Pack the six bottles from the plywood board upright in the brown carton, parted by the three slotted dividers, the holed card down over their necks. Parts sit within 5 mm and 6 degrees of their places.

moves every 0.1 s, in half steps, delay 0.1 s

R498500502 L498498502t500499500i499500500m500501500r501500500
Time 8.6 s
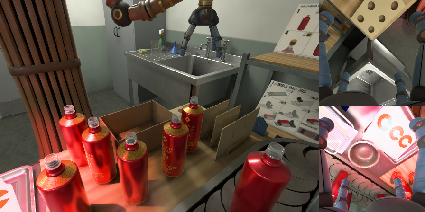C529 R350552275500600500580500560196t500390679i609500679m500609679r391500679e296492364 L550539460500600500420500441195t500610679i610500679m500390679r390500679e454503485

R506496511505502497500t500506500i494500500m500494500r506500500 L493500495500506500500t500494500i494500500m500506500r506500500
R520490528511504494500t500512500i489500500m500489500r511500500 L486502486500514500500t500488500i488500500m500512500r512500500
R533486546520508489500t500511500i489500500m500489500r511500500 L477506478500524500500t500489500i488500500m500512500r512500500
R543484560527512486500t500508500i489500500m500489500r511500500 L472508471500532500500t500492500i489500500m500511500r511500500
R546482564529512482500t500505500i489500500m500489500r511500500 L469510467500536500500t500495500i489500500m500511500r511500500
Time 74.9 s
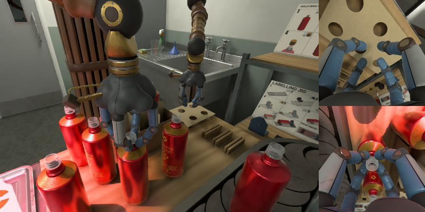C529 R484572334500600499515500599020t500481677i520501678m501520677r481500678e390457353 L543604447500600500441500580042t500530679i530500679m500469679r469500679e553485539

R498494502
hold
hold
R496468499e502480490
R498438500e493464483
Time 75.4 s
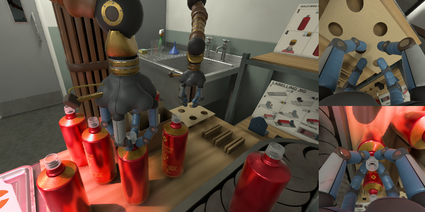C529 R484572334500600499515501599020t500481677i520501678m501520677r481500678e390457353 L543604447500600500441500580042t500530679i530500679m500469679r469500679e553485539

R498412502e485456477
R495394503e484450475
R498384502i465498475m498466476e486444475
R499384504e491444478
R502390514e493450483
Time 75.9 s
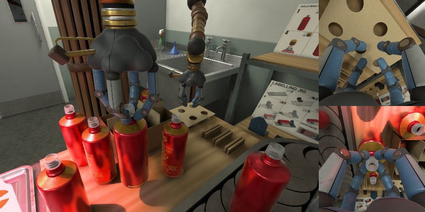C529 R484549334501600499515501599020t500481677i520500678m501520677r481500678e385444347 L543604447500600500441500580042t500530679i530500679m500469679r469500679e553484539

R506392527e501450484
R511398542e508452487
R518404554e518458491
R523416571e527466494
R525430583e533476497
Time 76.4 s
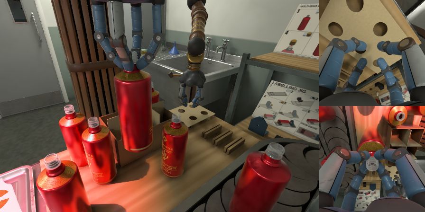C529 R487521342501600499515501599019t500481677i520500678m501520677r481500678e383431343 L543604447500600500441500580042t500530679i530500679m500469679r469500679e553484539

R530446592e544484501
R531458596e552490504
R534470601e558494507
R534478601e563502512
R532486602i465497475r534501476e564506515
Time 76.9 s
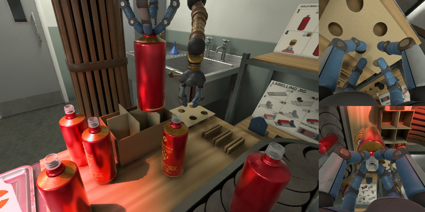C529 R496508367500600499515501599019t500481677i520500678m501520677r481500678e395426343 L543604447500600500441500580042t500530679i530500679m500469679r469500679e553484539

R532496602e570510520
R530512600e569518523
R530530592e565526527
R522556575e552538529
R515574555502500498500e538546528
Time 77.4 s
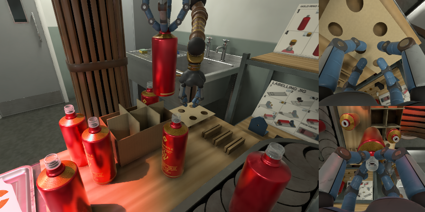C529 R506511394500600499515501599020t500481677i520500678m501520677r481500678e413430348 L543604447500600500441500581042t500530679i530500679m500469679r469500679e553485539

R505570531e521542522
R498552512e508532513
R496524501e503516507
hold
hold
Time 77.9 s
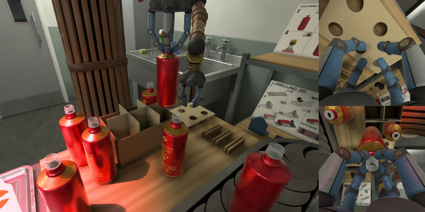C529 R509527402500600500515500599020t500481677i520500678m501520677r481500678e418439353 L543604447500600500441500581042t500530679i530500679m500469679r469500679e553485539

hold
hold
hold
R496498499
hold
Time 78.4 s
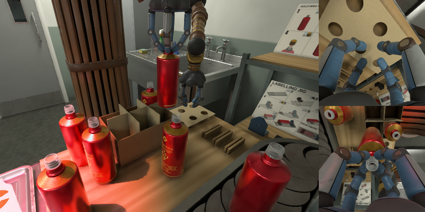C529 R509527402500600500515500599020t500481677i520500678m501520677r481500678e418439353 L543604447500600500441500580042t500530679i530500679m500469679r469500679e553485539

hold
hold
R496516501
R494536501500500502500
R481542503t501523485i465496474m497466475
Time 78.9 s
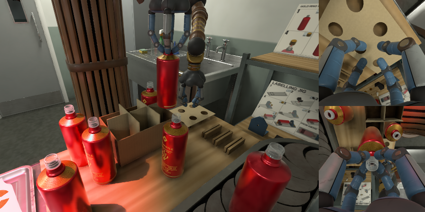C529 R509529402500600500515500599020t500481677i520500678m501520677r481500678e417440353 L543604447500600500441500581042t500530679i530500679m500469679r469500679e553484539

R469536505
R473528506
R483522503
R492520501e501508504
R496520501e503506505
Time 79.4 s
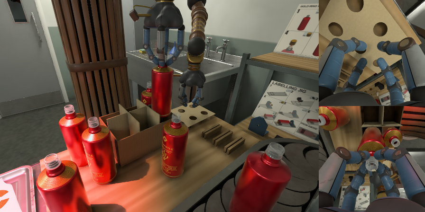C529 R504539403500600500515500599019t500481677i520500677m500520677r481500678e414446354 L543604447500600500441500581042t500530679i530500679m500469679r469500679e553485539

R500524502e505510507
R500532500e507516509
R500544498e506524513
R500556500e507528517
R498566502e507532519
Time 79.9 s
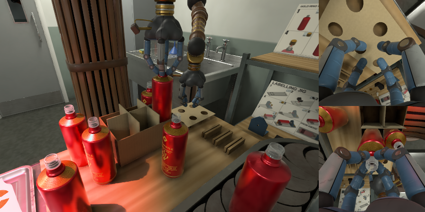C529 R505549402499600500515500599019t500481677i520500677m500520677r481500678e415450356 L543604447500600500441500580042t500530679i530500679m500469679r469500679e553485539

R498572502e507536521
R496566501e507534521
R496554501e505528519
R496536499e504518513
R496526501t501518489i473497482m498474483r527501483e505512509
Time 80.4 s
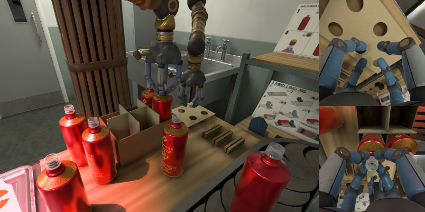C529 R505568402499600500515500599019t500481677i520500677m500520677r481500678e417459362 L543604447500600500441500580042t500530679i530500679m500469679r469500679e553485539

Rt500506497i490499495m499490495r510500495
R498500502t500499500i501500500m500501500r499500500
Rt500499500m500501500r499500500
Rt500499500i501500500m500501500r499500500
Rt500498500i501500500m500501500r498500500
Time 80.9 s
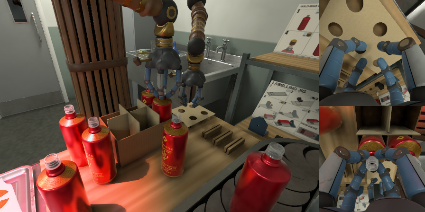C529 R505571403500600500515500599024t500478678i523500678m501522678r479500678e417461363 L543604447500600500441500580042t500530679i530500679m500469679r469500679e553485539

Rt500494500i505500500m499505500r493500500
Rt500492500i508500500m499509500r491500500
Rt500494501i509499501
Ri505499501m500504501
Rt500499501i501500501
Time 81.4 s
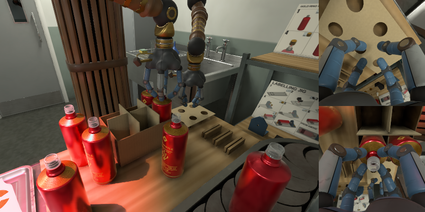C529 R505572402500600500515500599040t500470678i531500679m500530678r471500678e417461363 L543604447500600500441500581042t500530679i530500679m500469679r469500679e553485539

Ri499500500
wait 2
R496476499
R496452499
R499430496
R500420488
R507432459e498458477
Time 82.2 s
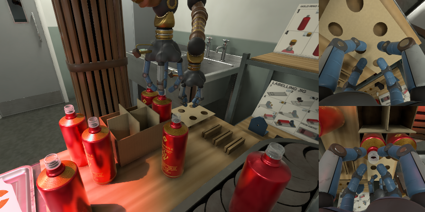C529 R505563402500600500515500599041t500470679i531500679m500531679r470500678e416457360 L543604447500600500441500580042t500530679i530500679m500469679r469500679e553485539

R513460433e497468483
R518490416502500500500e498480489
R517510410
R517516406
R517516408
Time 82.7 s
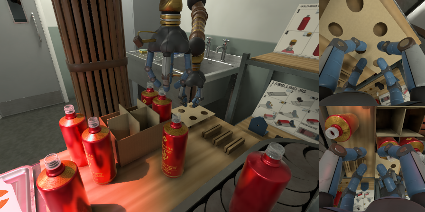C529 R509554384500600501515499599041t500470679i531500679m500531679r470500678e414450356 L543604447500600500441500581042t500530679i530500679m500469679r469500679e553485539

R518514412e515500507
R517514418498500498500e519496507
R513510433e517498507
R507508455e515502507
R502504478
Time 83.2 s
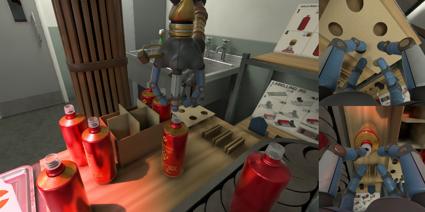C529 R514559360500600501515499599041t500470679i531500679m500531679r470500678e417449357 L543604447500600500441500580042t500530679i530500679m500469679r469500679e553484539

hold
hold
hold
R496516501498500500500
R498532502
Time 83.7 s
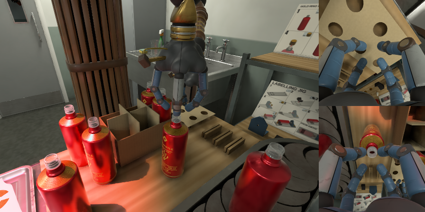C529 R515559358500600501515499599041t500470679i531500679m500531679r470500678e417450357 L543604447500600500441500581042t500530679i530500679m500469679r469500679e553485539

R498540502
R498538502t500503500i497500500m500498500r502500501
R496536501t500509500i492500500m500492500r507500501
R496530501t500512500i488500500m500488500r512500500
R496518501t500506500i489500500m500489500r512500500
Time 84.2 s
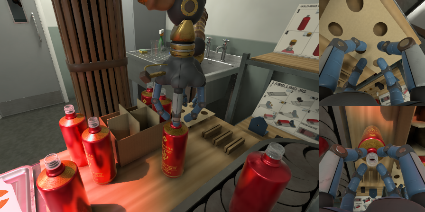C529 R515570358500600500515500599035t500474679i528500679m500528679r472500679e419455361 L543604447500600500441500580042t500530679i530500679m500469679r469500679e553485539

Rt500503500i494500500m500494500r507500500
Rt500507497i492500496m500493496r507500496
Rt500517490i477500486m500478486r521501486
Rt500526483i465500475m500466475r534501475
Rt500528481i462500471m500462472r537500472
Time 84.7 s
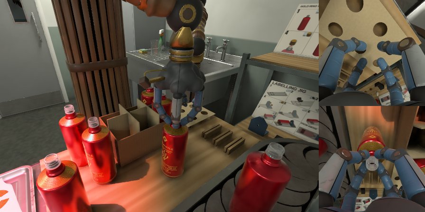C529 R515572358500600500515500599021t500480679i521500679m500521679r480499679e420457362 L543604447500600500441500580042t500530679i530500679m500469679r469500679e553485539

Rt500527482i463499472r536500473
Rt500522486i469499479m500469479r529501480
Rt500519489i473498483m500473483r526501484
hold
hold
hold
R498496502
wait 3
R498472502e503482492
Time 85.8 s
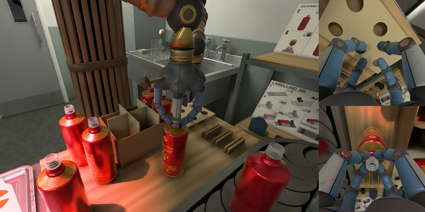C529 R515572358500600500515500599020t500481679i520500679m500520679r481499679e420457362 L543604447500600500441500580042t500530679i530500679m500469679r469500679e553485539

R498444502e497468481
R498414500t500522486i469498479m500469479r529501480e490458474
R496396501t500525484i466498476m500466476r533501477e486452471
R496386501t500527482i463498472m500463472r536501473e488446472
R493388503m499463473r536501474e490446474
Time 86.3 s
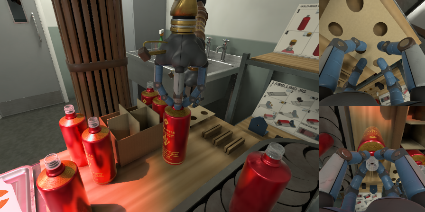C529 R515553358501600499515501599019t500481679i520500679m500520678r481499678e416448356 L543604447500600500441500580042t500530679i530500679m500469679r469500679e553484539

R488392510e488448476
R483394519i463498473e485450477
R472398532e479454478
R463406541e475458480
R453418553e471462481
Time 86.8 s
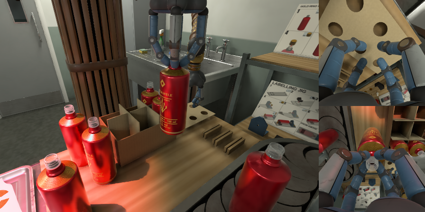C529 R510523364501600499515501599019t500481679i520500678m500520678r481499678e407431347 L543604447500600500441500580042t500530679i530500679m500469679r469500679e553485539

R445430562e472470485
R440444571e473482490
R437456577e473490492
R432468580e475490492
R430476580e477496494
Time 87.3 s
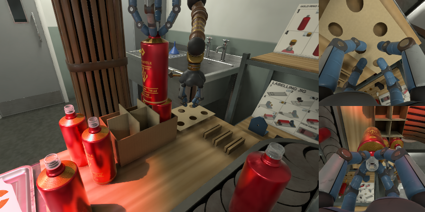C529 R494510384501600499515501599019t500481679i520500678m500520678r481499678e398426343 L543604447500600500441500581042t500530679i530500679m500469679r469500679e553485539

R430482582e480502497
R430486584e486508500
R430492584e490510500
R430502582e493518503
R433518578e497526506
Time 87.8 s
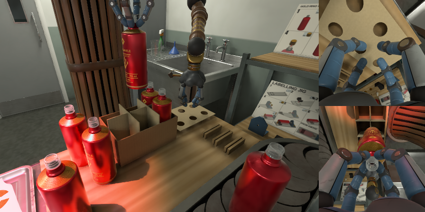C529 R477507404501600499515501599019t500481679i520500678m500520678r481499678e393427343 L543604447500600500441500580042t500530679i530500679m500469679r469500679e553484539

R437538575e499536508
R450560559i463497472e500546512
R463574541e496550513
R478568523e496540512
R488548510
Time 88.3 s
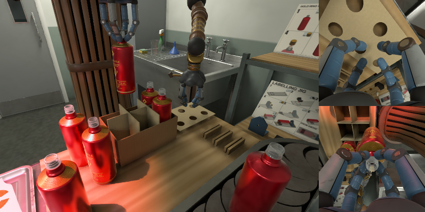C529 R465523419500600500515500599019t500481679i520500678m500520678r481499678e392438345 L543604447500600500441500580042t500530679i530500679m500469679r469500679e553485539

R493522503
R496504501
hold
hold
R498518500498500500500
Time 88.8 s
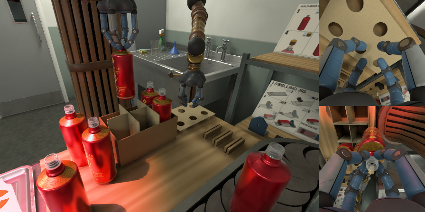C529 R464528420500600500515500599019t500481679i520500678m500520678r481499678e392442347 L543604447500600500441500581042t500530679i530500679m500469679r469500679e553485539

R503536494
R514532478
R527518460
R534510453
R534508453
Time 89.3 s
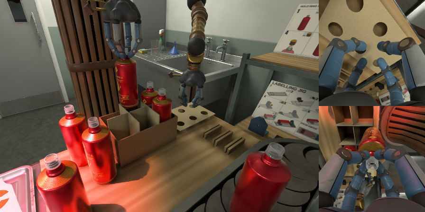C529 R469536414500600499515501599019t500481679i520500678m500520678r481499678e392444347 L543604447500600500441500580042t500530679i530500679m500469679r469500679e553485539

R524510465
R511512480
R503516492
R498520500
R496526501
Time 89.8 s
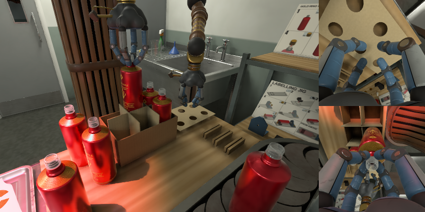C529 R474540407500600499515501599019t500481679i520500678m500520678r481499678e393444348 L543604447500600500441500581042t500530679i530500679m500469679r469500679e553484539

R495530503
R495542503t501527482i463496473r535502475e507518509
R495556503e506524511
R496568501e504532515
R496574501
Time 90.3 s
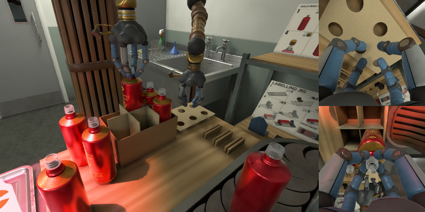C529 R474554407500600499515501599019t500481679i520499678m500520678r481499678e393449350 L543604447500600500441500581042t500530679i530500679m500469679r469500679e553485539

R496568501
R496558501
R496540501
R496526499t500521487i471497481m499471481r527501482
R498512500t500507496i489499495m500489495r510500495
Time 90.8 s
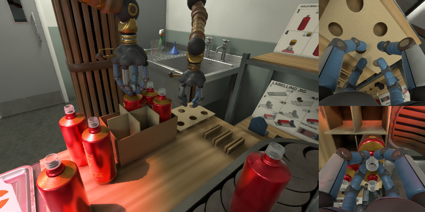C529 R474570407500600499515501599019t500481679i520499678m500520678r481499678e394458355 L543604447500600500441500580042t500530679i530500679m500469679r469500679e553485539

Rt500499500i501500500m500501500r499500500
Rt500499500m500501500r499500500
R496500499t500499499i501500499m500501499r499500499
Rt500498499i501500499m500501499r498500499
Rt500494500i505500500m500505500r495500500
Rt500491500i510500500m500510500r491500500
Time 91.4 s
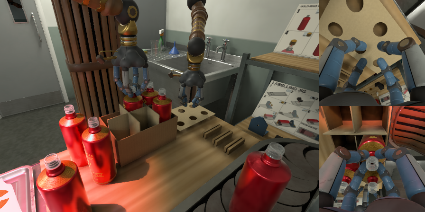C529 R474571407500600499515501599025t500478678i523500679m500523678r478499678e394459355 L543604447500600500441500580042t500530679i530500679m500469679r469500679e553485539

Ri507500500
Rm500504500
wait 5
R498500500
hold
hold
